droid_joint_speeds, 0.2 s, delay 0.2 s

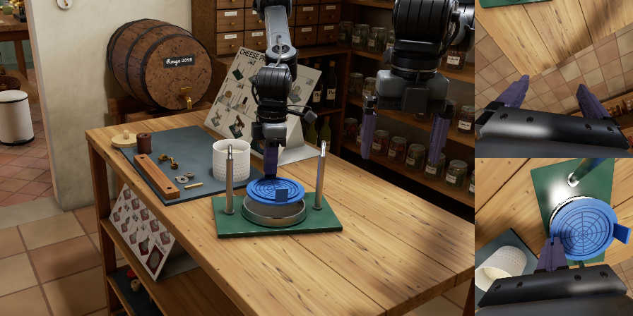R joints -13 5 -41 86 16 -72 66, 242 -42 919, 0 0 -100, 64 77 0, 4. L joints -7 -1 11 111 3 -104 20, 379 319 1111, 0 0 -100, -57 82 0, 94. Torso joints 758. Base. Camera 1065 595 1399, -68 -61 -40, -67 74 1

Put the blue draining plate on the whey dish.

[0.03, -0.08, 0.05, -0.22, -0.03, 0.14, 0.00, 1.00, 0.00, 0.00, 0.00, 0.00, 0.00, 0.00, 0.00, 0.00, 0.000, 0.000, 0.000, 0.00]
